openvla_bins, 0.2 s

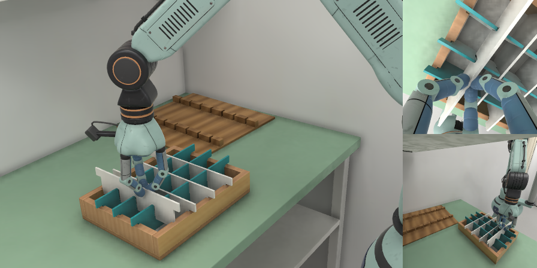R -112 105 952, 2 90 44, 62 -36 70, 0, tips 0 -9 146, 4 5 145, -6 5 145. Base. Camera 599, -5 -90 -43

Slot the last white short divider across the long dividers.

129 136 132 128 128 128 61 128 128 128 128 128 128 128 128 128 128 128 128
